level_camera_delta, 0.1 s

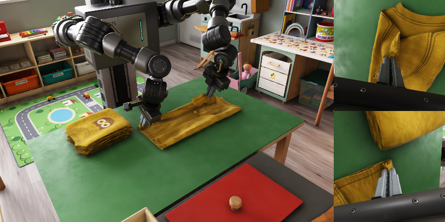R -121 589 884, -28 88 39, -51 -48 71, 3. L 158 551 1028, -22 92 31, 54 38 -75, 3. Base. Camera 626, -3 52 85, 100 5 0

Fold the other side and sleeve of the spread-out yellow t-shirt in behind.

R504505495504500503497 L511519484504500502497 B500500500
